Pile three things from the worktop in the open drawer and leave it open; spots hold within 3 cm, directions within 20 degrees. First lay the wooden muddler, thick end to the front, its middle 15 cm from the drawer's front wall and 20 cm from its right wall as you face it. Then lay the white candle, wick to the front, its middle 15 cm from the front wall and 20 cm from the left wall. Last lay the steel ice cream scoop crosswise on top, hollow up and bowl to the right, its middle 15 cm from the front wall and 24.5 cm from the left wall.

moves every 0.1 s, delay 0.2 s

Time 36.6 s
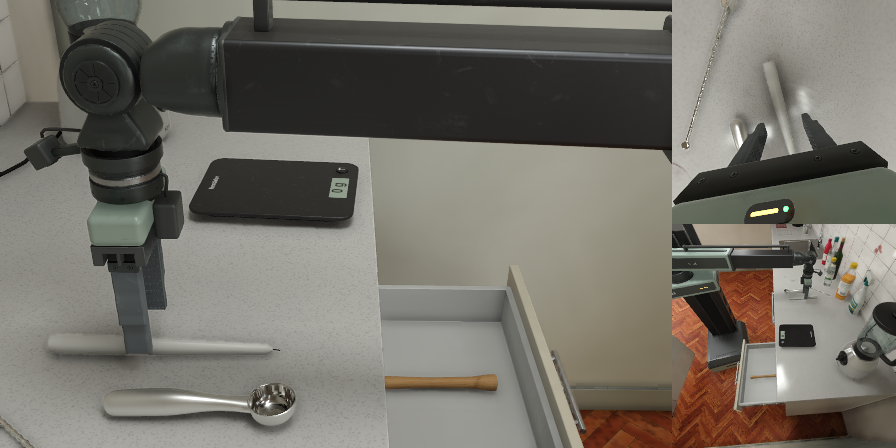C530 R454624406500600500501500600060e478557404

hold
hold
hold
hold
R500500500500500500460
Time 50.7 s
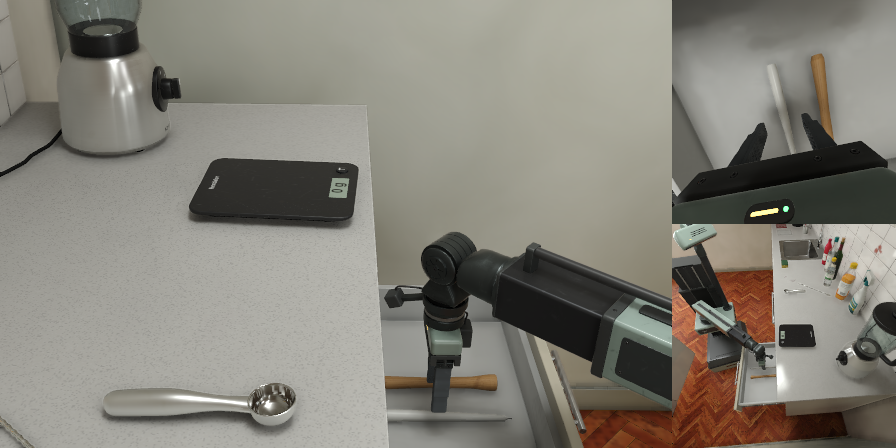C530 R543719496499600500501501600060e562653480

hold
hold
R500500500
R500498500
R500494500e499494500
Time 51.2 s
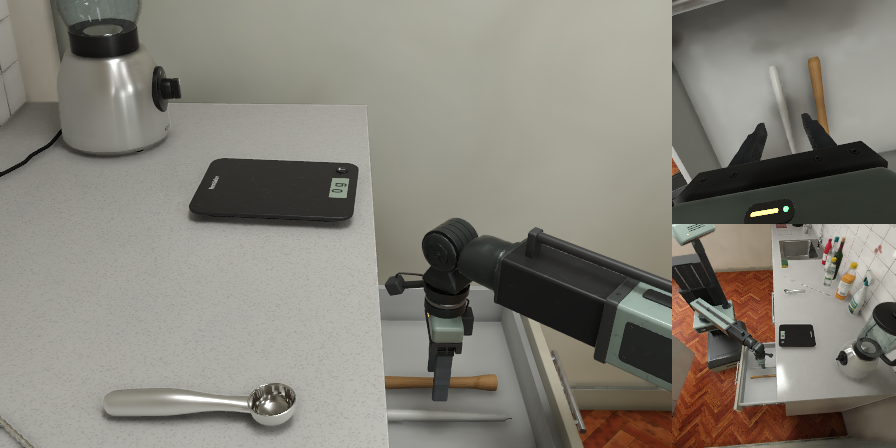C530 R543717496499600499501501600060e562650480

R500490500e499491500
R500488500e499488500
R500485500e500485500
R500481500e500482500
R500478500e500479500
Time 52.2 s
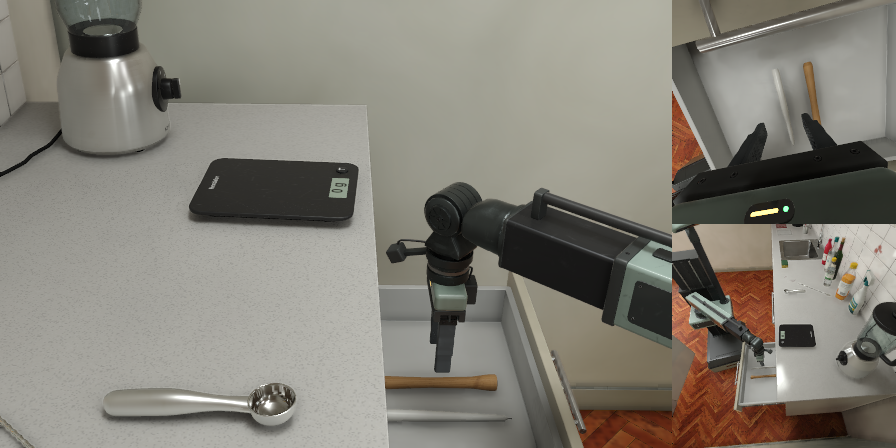C530 R543700496499600499501501600060e562633480

R500472500e500478500
R500471500e500478500
R500471500e500478500
R500471500e500478500
R500471500e500478500
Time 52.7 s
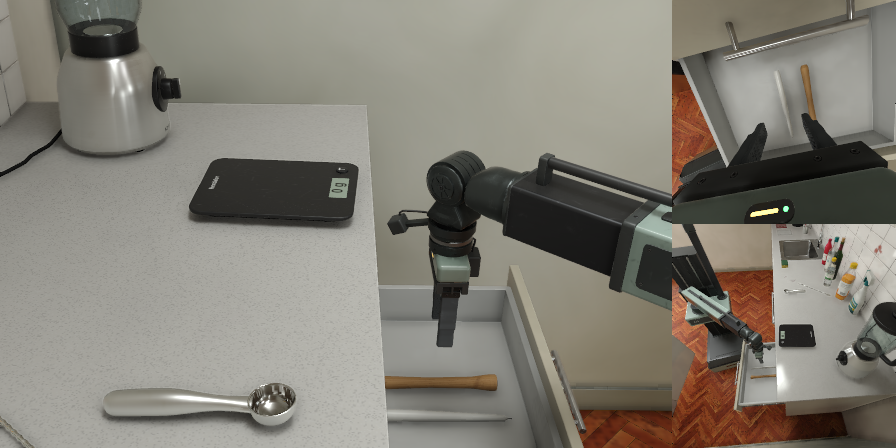C530 R543687496499600499501501600060e562620480

R500471500e500478500
R500471500e500478500
R500471500e500478500
R500470500e500478500
R500470500e500478500
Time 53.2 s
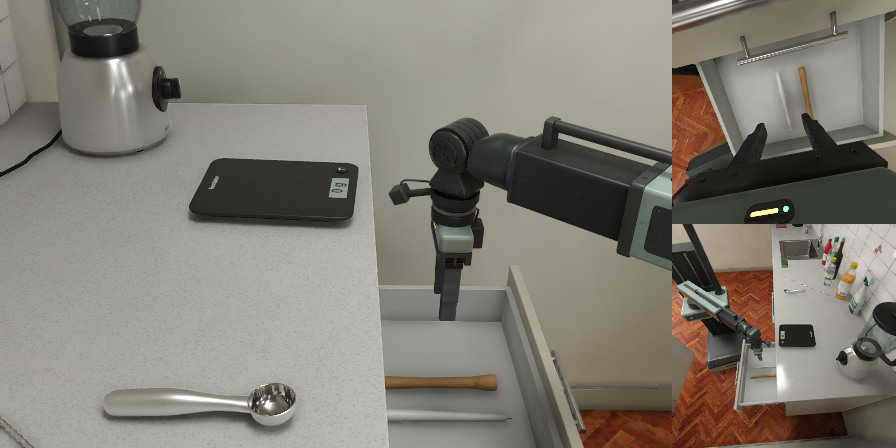C530 R543673496499600499501501600060e562608480

R500472500e500478500
R500471500e500478500
R500471500e500478500
R500471500e500478500
R500471500e500478500
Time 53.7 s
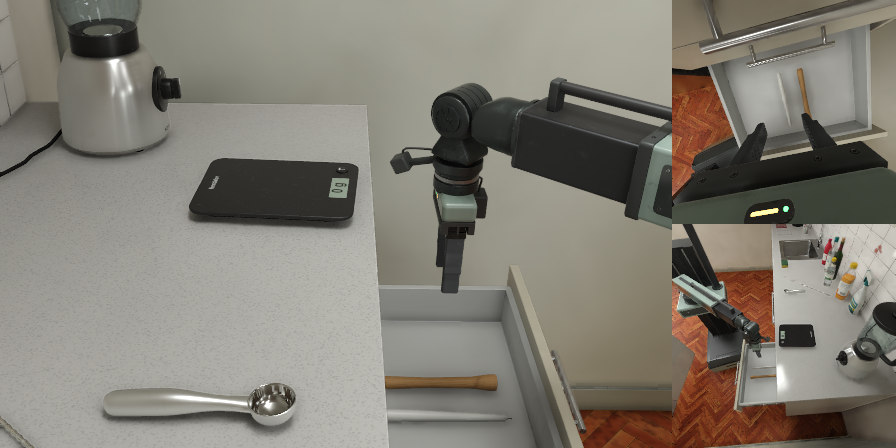C530 R543662496499600499501501600060e562595480

R500471500e500478500
R500471500e500478500
R500471500e500478500
R500470500e500478500
R500471500e500478500
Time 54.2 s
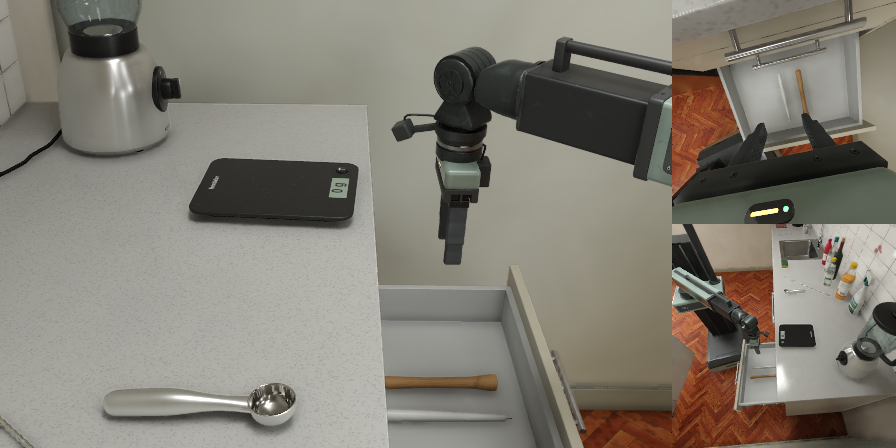C530 R543648496499600499501501600060e562583480

R500471500e500478500
R501471500e500478500
R500471500e500478500
R500471500e499478500
R500471500e499478500
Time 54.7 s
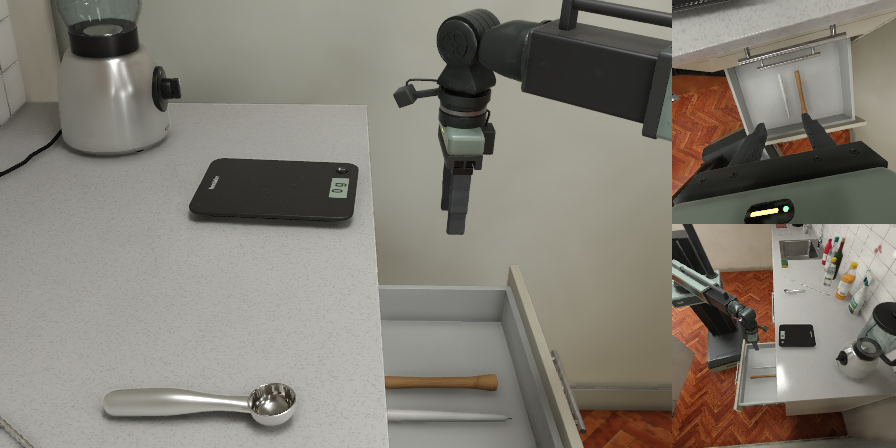C530 R543637496499600499501501600060e562570480

R500471500e500478500
R500471500e500478500
R500473500e500478500
R500476500e500478500
R500480500e500480500
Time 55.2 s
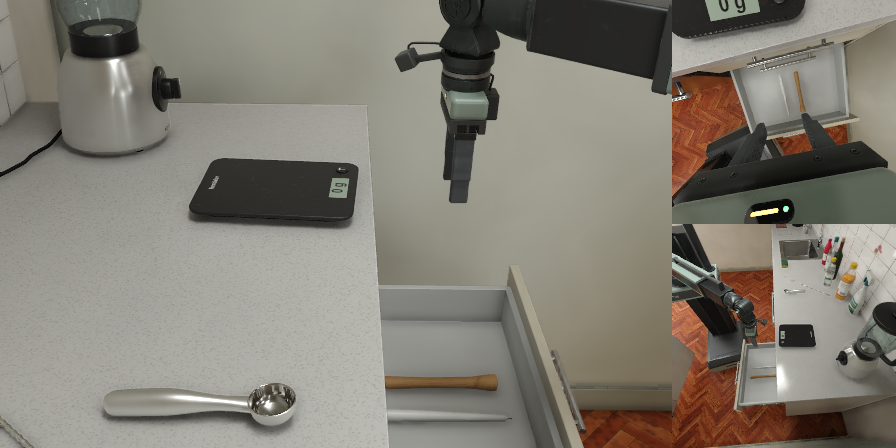C530 R543625496499600499501501600060e562558480

R500486500e500486500
R500491500e500491500
R500495500e500495500
hold
hold
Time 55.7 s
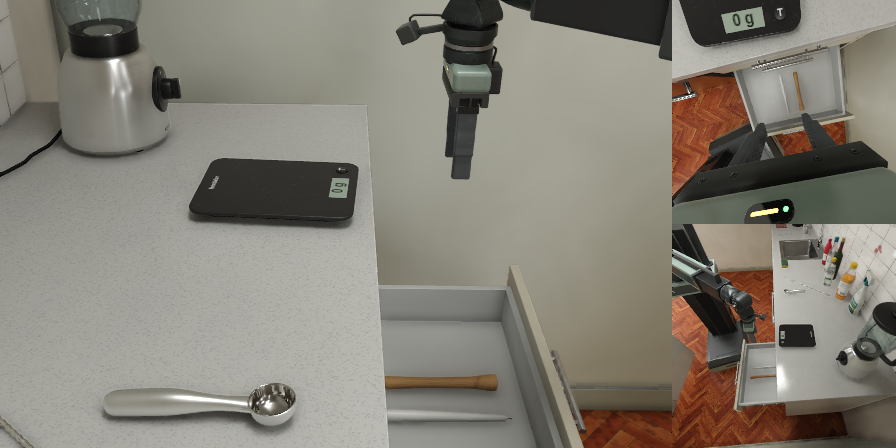C530 R543617496499600499501501600060e562551480

R499500498
R493500490
R486499480
R478499468
R473500460
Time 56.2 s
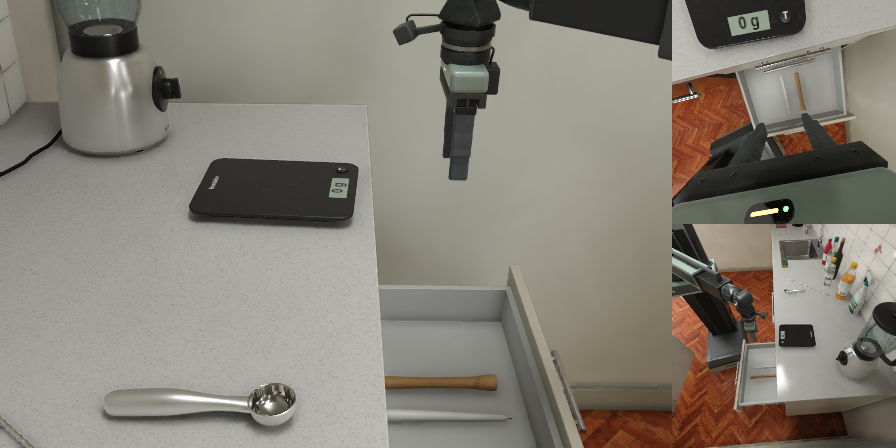C530 R539617490500600500501500600060e560550476

R470500457
R469500457
R470500457
R470500456
R469500456499501500500
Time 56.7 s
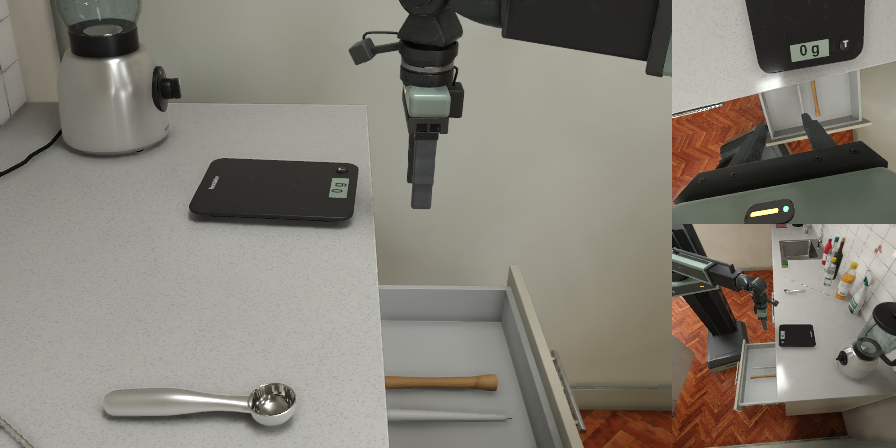C530 R524618469500600500501500600060e546551457

R469500457
R470500457
R470500457
R470500457
R470500458
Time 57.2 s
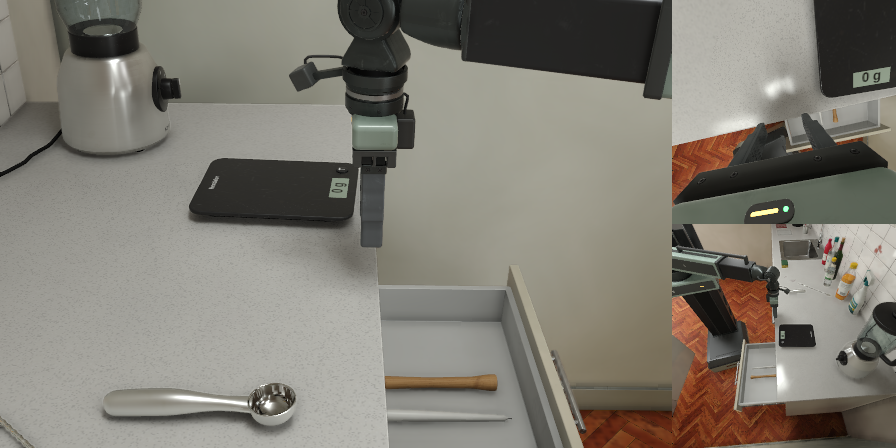C530 R506618443500600500502500600060e531551437

R470500457
R470500457
R470500457
R470500457
R469500457
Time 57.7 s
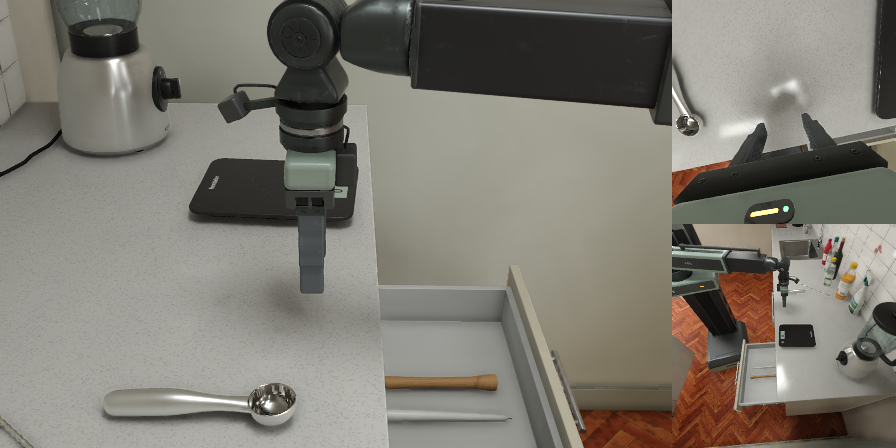C530 R490618420500600500502500600060e516551418

R470500457499501500500
R470500457
R470500457
R470500457
R471500458
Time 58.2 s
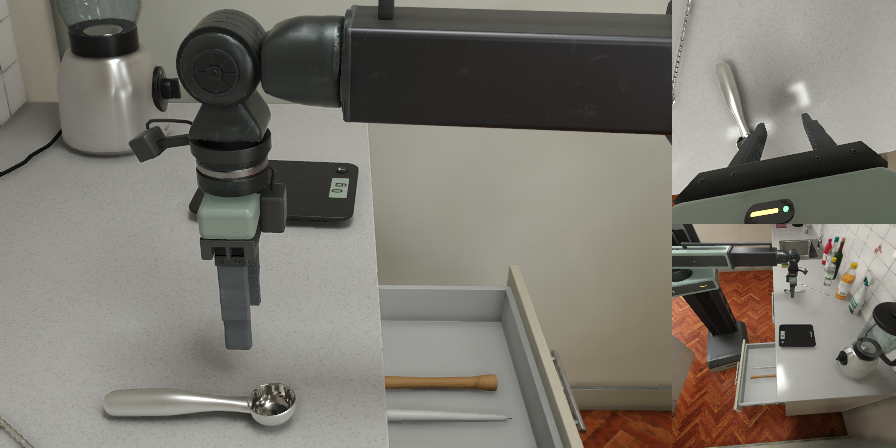C530 R473618397501600499503501600060e499551398

R477500467
R484500477
R492499489
hold
hold
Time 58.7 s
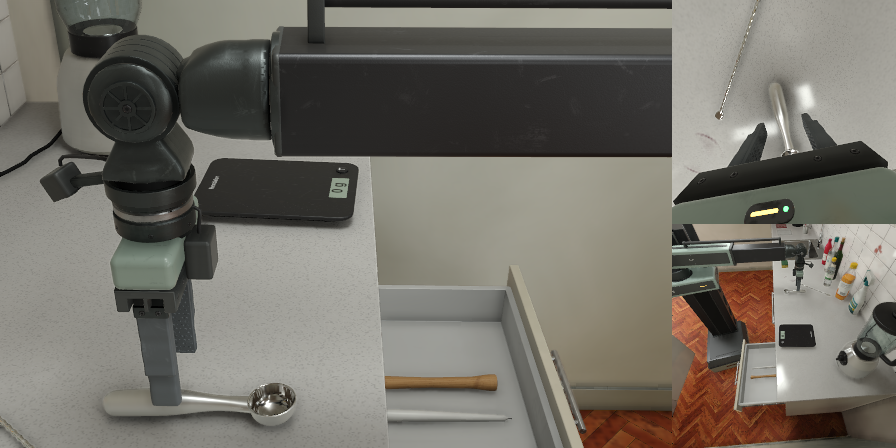C530 R464617384501600499503501600060e489550385

hold
R500501500
R500506500e500506500
R500513500e500513500
R500520500e500519500
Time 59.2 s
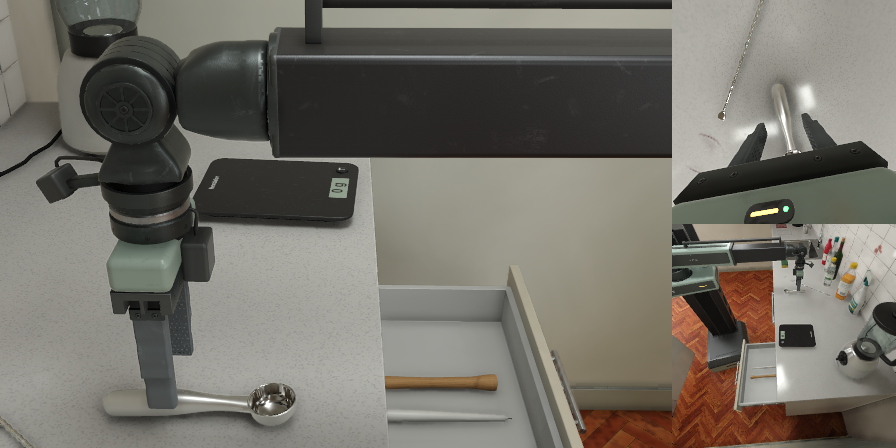C530 R464618384501600499503501600060e489551385

R500522500e500522500
R500519501e500519500
R500511501e500511500
R500503500
hold
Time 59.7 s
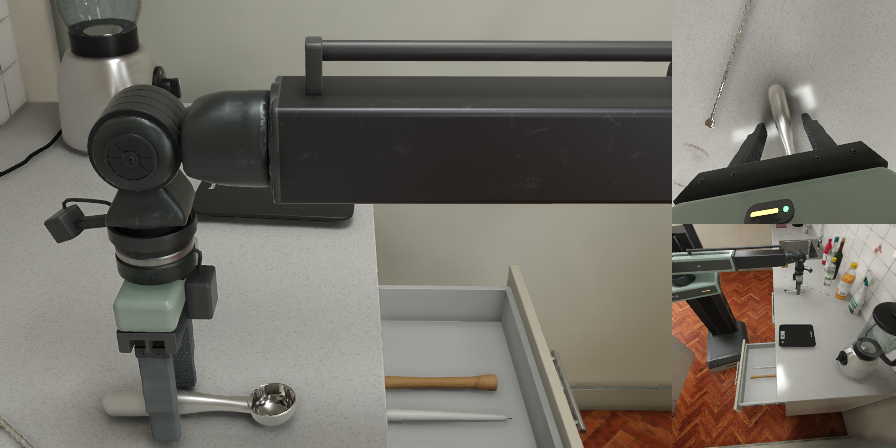C530 R464628384501600499503501600060e489561385

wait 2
R500499500500500500460
R500499500500500500460
R500500500500500500460
hold
R500500500500500500460
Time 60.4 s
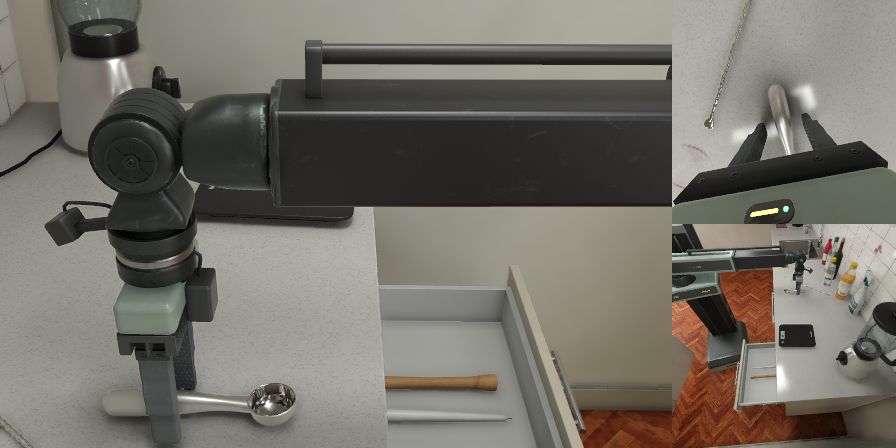C530 R464628384501600499503501600059e489561385

R500500500500500500485
hold
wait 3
R500499501
R500494501e500494500
R501485500e500486499
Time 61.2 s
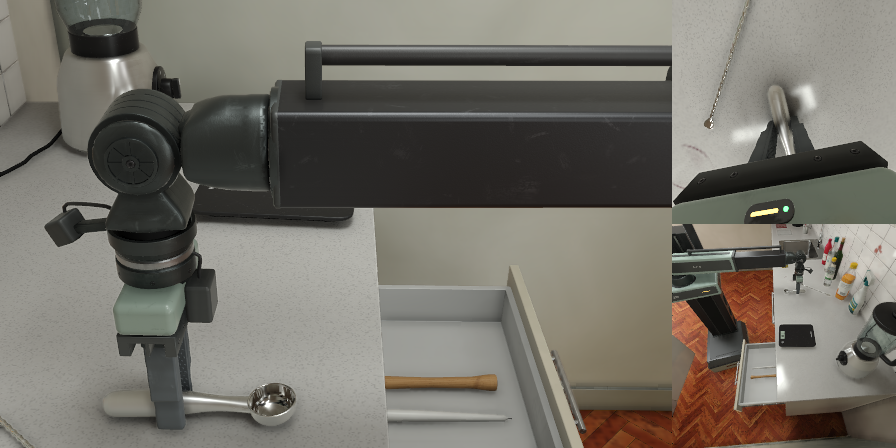C530 R464628384501600499503501600024e489561385

R501478500e500480499
R500474500e500477499
R500474500e499477500
R500478500e500479499
R500486500e500487499
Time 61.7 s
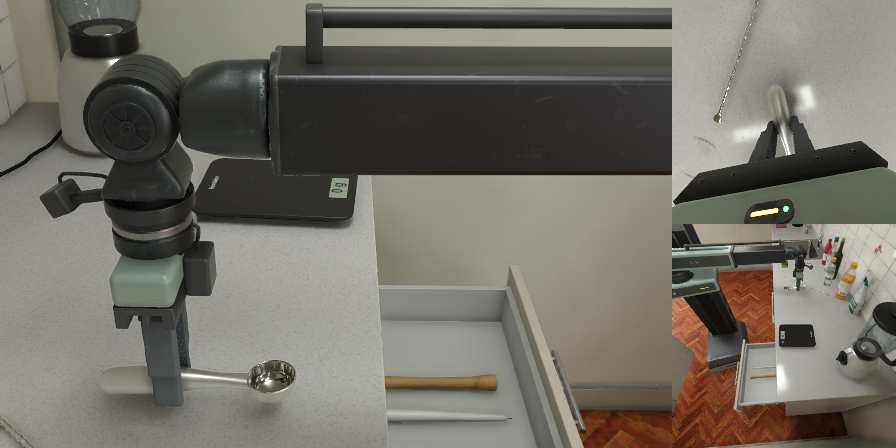C530 R464617384501600499503501600024e489550385

hold
hold
hold
hold
R508500511500496500500
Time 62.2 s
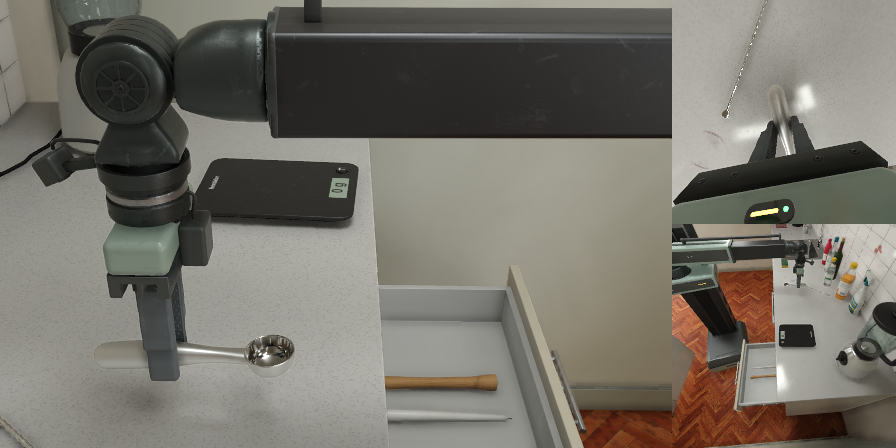C530 R464614384501600499503501600024e489547385

R516500523500492500500
R524499535500487500500
R528499542500484500500
R531500546500483500500
R532500547501483500500
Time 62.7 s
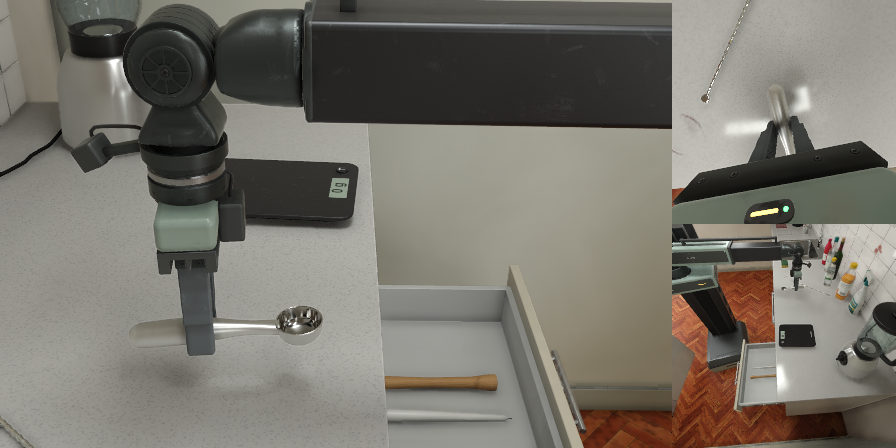C530 R473614397500600499485501599024e498547397

R531500545501483500500
R531499546501482500500
R531499546501482500500
R532500546501483499500
R531500545500483499500
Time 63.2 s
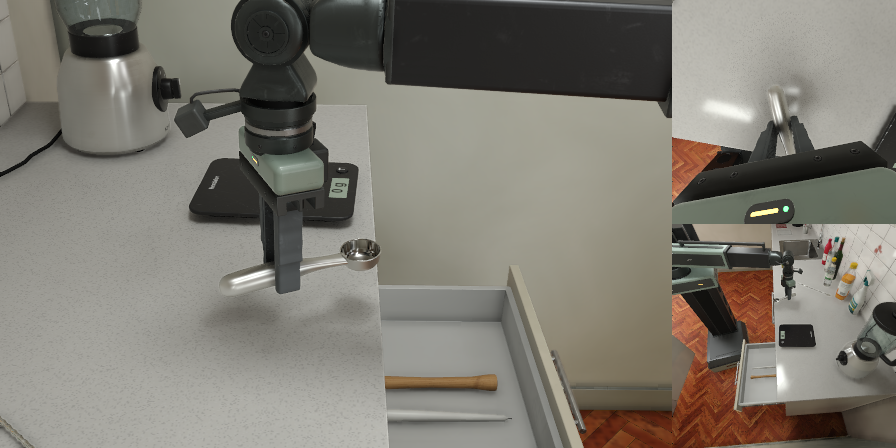C530 R490614422499600499453500588024e516547418

R531500545500482500500
R531499545501482500500
R531499545501483500500
R531500545500483500500
R532500545500483500500
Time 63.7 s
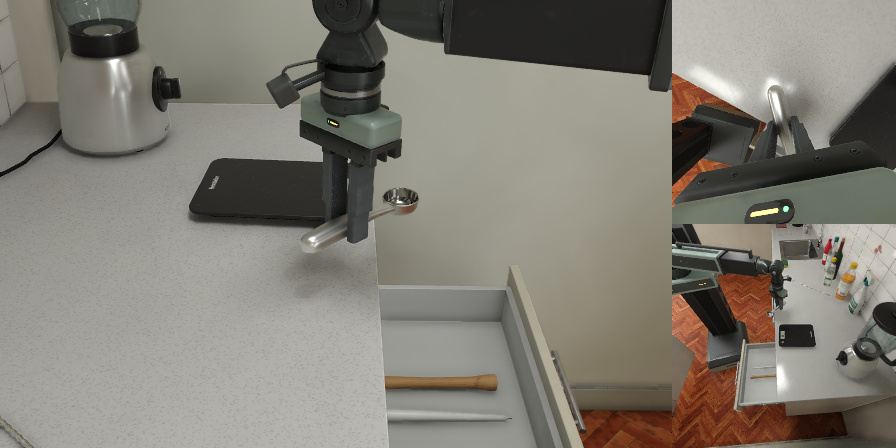C530 R507614446499600499427500569024e531547439

R532500545501482500500
R532500545501482500500
R531500545500483499500
R531500544500483499500
R531500544501482500500
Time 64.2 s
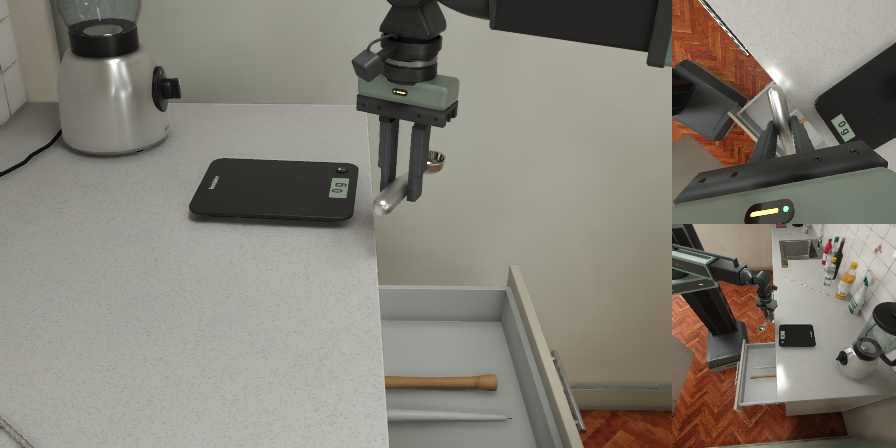C530 R526614473499600497408500539024e547547460

R532499545501482500500
R533500545500483500500
R531500543500483500500
R525500534500486500500
R517499523501491499500
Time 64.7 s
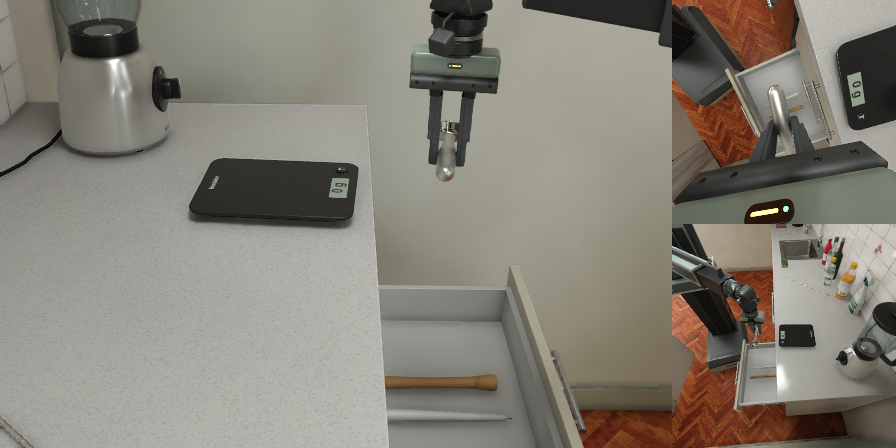C530 R543614497499600496400499507024e561547481

R508500511501496499500
R503500504
hold
hold
hold
